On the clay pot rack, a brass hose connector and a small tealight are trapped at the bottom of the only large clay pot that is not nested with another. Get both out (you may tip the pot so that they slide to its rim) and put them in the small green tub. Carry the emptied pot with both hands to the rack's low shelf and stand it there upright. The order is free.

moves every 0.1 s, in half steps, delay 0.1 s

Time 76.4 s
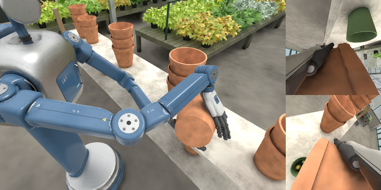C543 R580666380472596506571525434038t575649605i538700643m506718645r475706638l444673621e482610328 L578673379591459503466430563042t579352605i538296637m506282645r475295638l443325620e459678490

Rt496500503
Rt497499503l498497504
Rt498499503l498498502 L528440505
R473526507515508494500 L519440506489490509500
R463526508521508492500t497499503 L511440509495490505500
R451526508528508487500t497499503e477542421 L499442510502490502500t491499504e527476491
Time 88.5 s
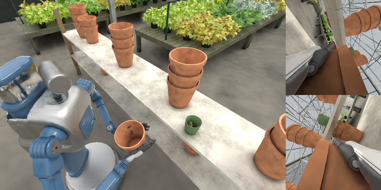C543 R482771415502471596600505500039t576648606i538700643m506718645r475706638l443674620e383773274 L479772421556471422418493443042t579352606i538296637m506282645r475295638l443322616e365774541

Rt503499501l499495506 L510480465l499503504
R486486553515496510500t503499501l499495506 L517484474482504496500
R494490566515496514500t501499500l499495506 L526488487482504498500
R508498586514496516500t501499500 L538494504482506502500l499504505
R518502601514498518500t500500501 L548500520481506504500
R527506614514498520500l499495506 L559506533481506506500l499505506
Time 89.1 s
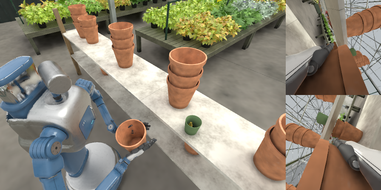C543 R485773419503472596600508499040t578648605i538700643m506718645r475706638l444675621e384775278 L482773425557472423418490443042t577352606i538296637m506282645r475295638l443323617e366772544

R532506623514498520500 L564508542479504508500
R536506627514498522500 L567506544479502508500l500505506e543492515
R538506627512498521500t498500501 L567506544479502506500l500505506
R538502627514496520500t497500501 L567504544479500506500l500505507
R538500627514494518500t497501501 L567502544479498506500t499500500l500505507
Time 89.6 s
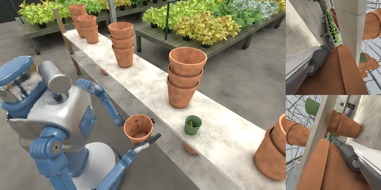C543 R500781440506475597598518499040t580647606i538700643m506718645r475706638l443675620e396786301 L497781447559476423419481445042t577352606i538296637m506282645r475295638l443325619e375760558

R538498627514494518500l500494507 L570500542479496504500l500506507
R540496627514494518500l500494507 L570498542480494502500t498499500l500505506
R539494629514492516500 L572492543480490502500t500500501
R539490629514490516500t497501501 L572490543480488500500t500500501l499504504e528522481
R540488627514488516500t496501501 L574488541480488498500t499500500l500504504
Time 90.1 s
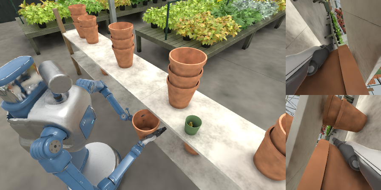C543 R514786458502477597597523503041t581647606i538700643m506718645r475706638l443675620e414784314 L511786465563479426423476441042t578352606i538296637m506282645r475295638l443325621e378755563

R540486627515486514500t497501501l501494507 L574486541480486496500l500504504
R540482627515486512500t495501501 L576482541480484496500t497499500
R537480629513486512500e603438621 L576482541481482494500t499500500l500503504
R536484627513484514500l501493507e589436633 L576486539481482494500t498500500
R532490625513484514500t495502500e575434648 L574490537481482494500t499500500
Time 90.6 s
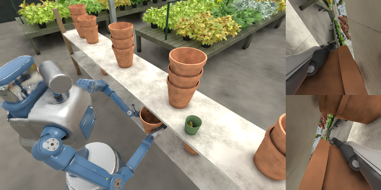C543 R530788479491476597596525515041t582646606i538700643m506718645r475706638l443675621e447766329 L527788485572479434431475433041t577352605i538296637m506282645r475295638l443326621e383753564

R518494607513488512500t497501500e544452638 L562498521481486494500
R498498584511494511500t501500500l499495506e511480612 L544500503481490492500t500500501
R480502564t502499500l499495506e490504583 L530502483t499500500l500504504
R472502553513500514500t502499500l499496505 L521502474
R468500549t501499500l499496504 L520502470
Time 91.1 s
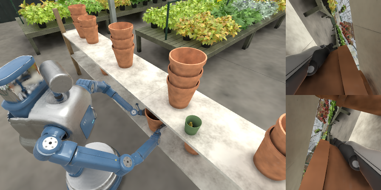C543 R541794492482478596594525523039t576648606i538700643m506718645r475706638l445673623e460753353 L537794498577479440437475427041t575351605i538296637m506282645r475295638l443326622e386757561

R466498548t503499500l498497504 L518500470
R466492548t502499500l498497504 L518494470l500503504
R464492546l498496504 L516492468t501500501
R465490544t501499500l498492508 Lt501500501l499502503
Rt500500501l497495505 L516490466l499502502
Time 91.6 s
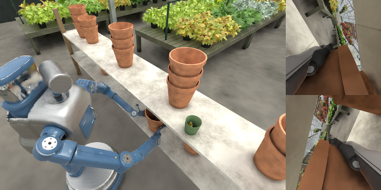C543 R542798492482480596594525523039t577648605i538700643m506718645r475706638l445675621e460752355 L537797498578479441437474427041t576351605i538296637m506282645r475295638l445327622e386759559

Rl497498501 Lt494499501l499502502
Rt500501500l496499499 Lt494499501
Rt500500499l497499499 Lt494499501
R468486536t501500500l497500498 L513488473t499500501l498501501
R473486527l498500498 L506488483
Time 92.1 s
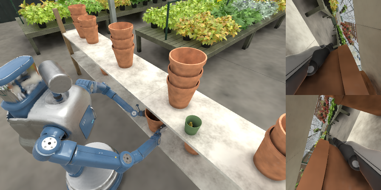C543 R542798492482482597594525522040t581647605i538700643m506718645r475706638l443671625e460752355 L537798498578479441437474427041t576351605i538296637m506282645r475295638l445327622e386759559

R482486514t497501501l498500497 L498488496
R492486499t499500500l498501496 L491490511t498500501l498501501
R507488477t501500500l498501496 L481490526t498499501e497494506
R524492452t499500500l499500498 L474490537t502500500l499500500
R523494426l501500500 L457492539t503501500l501499499
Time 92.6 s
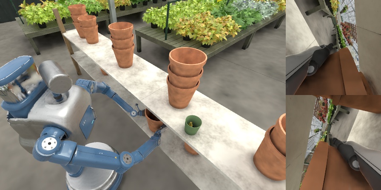C543 R542796491482475595593528525040t580647606i538700643m506718645r475706638l442673621e460752355 L536796501577474442436472428041t575352606i538296637m506282645r475295638l442327623e386757561

R507490406506502503500l502499502 L440492529l501499498
R475490400504504500500l502500502 L425490507t502500500
R447488405502504498500 L419490483
R428490409502504498500l500501500 L415492468498500496500e465488508
R428490407l500502499 L416492464
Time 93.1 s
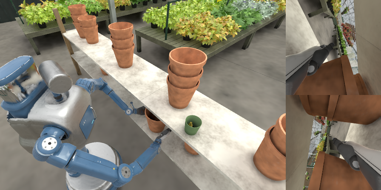C543 R540795469486472595593529522040t579647606i538700643m506718645r475706638l444673622e458754331 L520795506578473443437471428042t580353606i538296637m506282645r475295638l443326621e377749567

R437492404504502498500 L418490460498502496500
R449490399504502498500 L420490457
R458492394502502498500 L423486453
R467488389502502498500 L426482447
R473490388504504498500 L432478444
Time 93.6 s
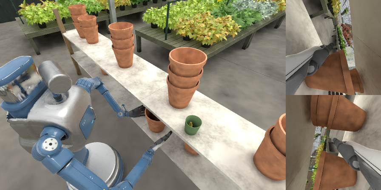C543 R526793444491472596594529518040t579647606i538700643m506718645r475706638l443675621e444758301 L500793496577472443437471428042t579352606i538296637m506282645r475295638l443326621e367746569

R477490387504504498500 L435476440e477504493
R481490387502504498500e462474425 L439472437498504496500
R485490387e464470427 L441468433
R487492388502504498500e468466432 L446468431
R489490386502504498500e469462434 L448468431
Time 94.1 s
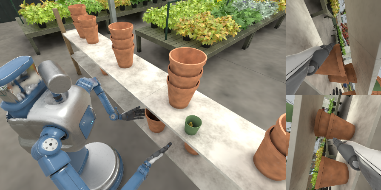C543 R521791413496472596595529513040t579647606i538700643m506718645r475706638l443675621e430751276 L482786479577471442436472429042t579352606i538296637m506282645r475295638l443326621e358748566

R491490386502504500500e471458438 L452464428500504498500
R493490386502504500500 L454462428
R493492386500504500500 L454462428498504500500
R495490387500504498500 L456462428
R495490389502504498500 L458464431
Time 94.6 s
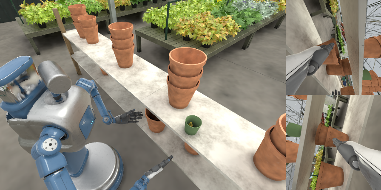C543 R519789387501472596595530508040t579647606i538700643m506718645r475706638l443675621e422743262 L471779463576472442435471429042t579352606i538296637m506282645r475295638l443326621e352752561

R495492391502504498500 L461466435500504498500
R495492407500504500500 L468472448
R496492431 L476480461
R496494461 L486488478
R500498486502500498500
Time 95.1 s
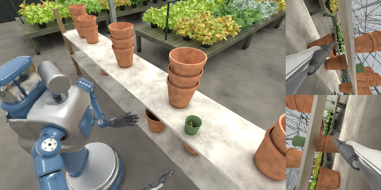C543 R518787361505472596595530504040t579647606i538700643m506718645r475706638l443675621e415734252 L462771448576472441435471430042t579352606i538296637m506282645r475295638l443326621e344758552

hold
hold
R498496500500500500500
hold
L498500502
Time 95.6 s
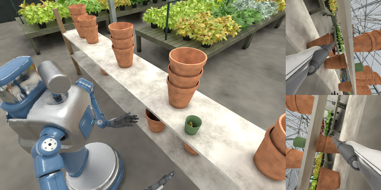C543 R519787360505471596596529504040t579647606i538700643m506718645r475706638l443675621e414733252 L462771447575471440434471431042t579352606i538296637m506282645r475295638l443326621e344759552

L498500504
L500500504
hold
hold
hold
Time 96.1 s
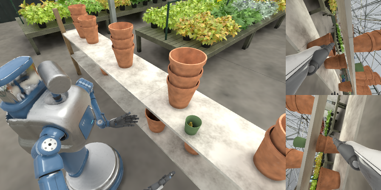C543 R518787360505471596596529504040t579647606i538700643m506718645r475706638l443675621e414733252 L462771447575471440434471431042t579352606i538296637m506282645r475295638l443326621e345758552

Lt506504502i500503504m500501501
Lt527530518i499514515m501511511r500516514l501503504
Lt528570545i497535530m502528523r503575533l505535524
Lt494607561i496546532m502545526r508631501l518593517
Lt431623552i497533520m502547520r510621442l524609472
Lt420592525i499521510m501538510r507564430l517573444
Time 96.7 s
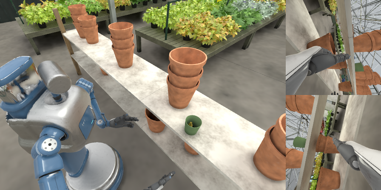C543 R518787360505471596596529504040t579647606i538700643m506718645r475706638l443675621e414733252 L462771447575471440434471431092t597444664i534338671m508322672r481410658l457399646e345758553

L498500502t449548503r502513459l512520453
Lt484520496i500505502r501502489l505501483
Lt490507498m500502500r500499493l502500492
R500496500 L498496500r500499495l501500495
R500488500e504490500 L498488500r500499498l500500497e506492503
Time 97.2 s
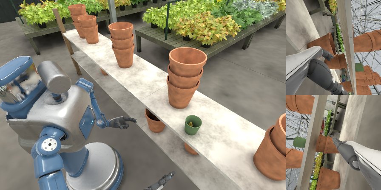C543 R518787360505471596596529504040t579647606i538700643m506718645r475706638l443675621e414733252 L462771447575471440434471431136t525516675i534351677m509351678r486443595l470445586e345758553

R498476502e504478500 L498478500r500500499e506480503
R498466502e502466502 L500466502e504468500
R498458502e502460502 L498458502e500460500
R498448500e500454500 L498450500e500456500
R498440500e498450496 L498442500e500454502
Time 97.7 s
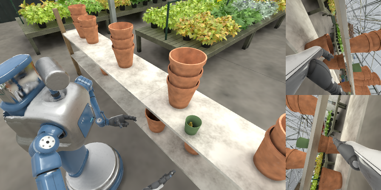C543 R519780360505471596596529504040t579647606i538700643m506718645r475706638l443675621e414727252 L462763448575471440434471431136t522516675i534351677m509351678r486443594l470445585e345752553

R498446502e500452498 L498448500e502456502
R500454502e502456500 L498454502e502456500
R500458502e504458502 L500458502e500458498
R498454500e502458502 L500454502e500458500
R498456502e502458502 L498456500e502458500
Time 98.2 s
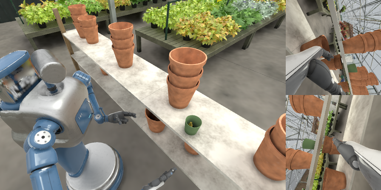C543 R519767359505471596596529504040t579647606i538700643m506718645r475706638l443675621e414715251 L462751447575471440434471431136t522516675i534351677m509351678r486443594l470445585e345741553

R498454502e502458502 L498456500e502456500
R498452502e502456502 L498454500e500456498
R498450500e502454500 L498452502e500456500
R498454500e502456500 L498456502e500458500
R500454502e502458502 L498456502e502458500
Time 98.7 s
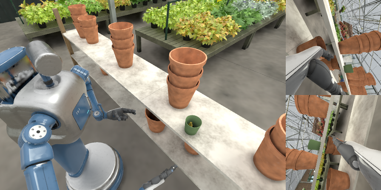C543 R519754359505471596596529504040t579647606i538700643m506718645r475706638l443675621e414701251 L462738447575471440434471431136t522516675i534351677m509351678r486443594l470445585e345727553

R498454502e502458502 L498454500e502458500
R498454502e502456502 L498452500e502458500
R498456500e502456502 L498456500e500458498
R500454500e504456502 L498454502e500456498
R498454500e502456502 L498454502e500456500
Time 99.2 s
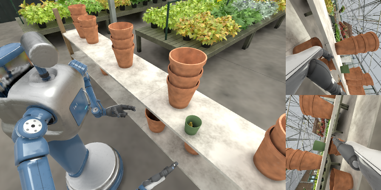C543 R519744359505471596596529504040t579647606i538700643m506718645r475706638l443675621e414692251 L462728447575471440434471431136t522516675i534351677m509351678r486443594l470445585e345718553

R498454502e502458502 L498456502e502458500
R498454502e502458500 L498456502e502458500
R500456502e504458502 L498458500e502460498
R498460500e504460504 L500462500e502460498
R498468502e505464507 L500470500e502462496
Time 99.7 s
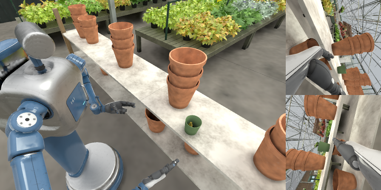C543 R519733360505471596596529504040t579647606i538700643m506718645r475706638l443675621e414681251 L462717447575471440434471431136t522516675i534351677m509351678r486443594l470445585e345707553

R498478502e504476504 L498478502e500472498
hold
hold
hold
hold
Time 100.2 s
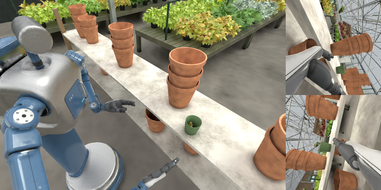C543 R519730360505471596596529504040t579647606i538700643m506718645r475706638l443675621e414676252 L462714447575471440434471431136t522516675i534351677m509351678r486443594l470445585e345701553

R498496500
L500498500
L508498497507504495500
L519496490513510489500
L532494486522516484500
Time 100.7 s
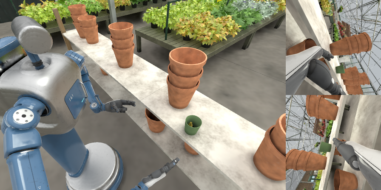C543 R518730359505471596596529504040t579647606i538700643m506718645r475706638l443675621e414676252 L463714447573472438432475431136t522516675i534351677m509351678r486443594l470445585e346701553

L540496483526518481500
L544496481528518481500
L545496479530518481500
L545494479530520481500
L547496479532518482500
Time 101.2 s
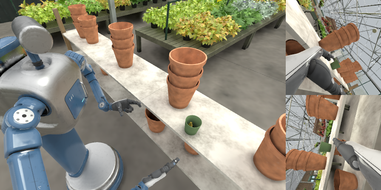C543 R519730360505471596596529504040t579647606i538700643m506718645r475706638l443675621e414676252 L473713440558477422420502440136t522516675i534351677m509351678r486443594l470445585e359701557

L549494479533518480500
L551496480533516480500
L555496478532516482500
L555496478534514482500
L557494478534512482500
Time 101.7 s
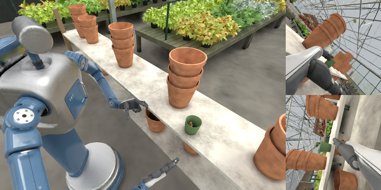C543 R519730360505471596596529504040t579647606i538700643m506718645r475706638l443675621e414676252 L487713433541494409415534459136t522516675i534351677m509351678r486443594l470445585e378700561

L561496479536512484500e566492504
L565494477536512484500
L569494476536510482500
L571492474536508482500
L573492474538506484500
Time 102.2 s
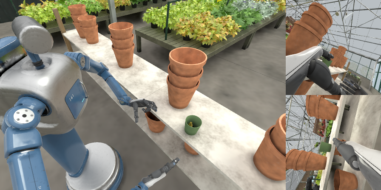C543 R519730360505471596596529504040t579647606i538700643m506718645r475706638l443675621e414676252 L502714427533514407419555479136t521516675i534351677m509351678r486443594l470445585e392699561

L577488475538504484500
L582488473538504486500
L584484472538502486500
L584482472536500488500
L584478472536498488500e508600382
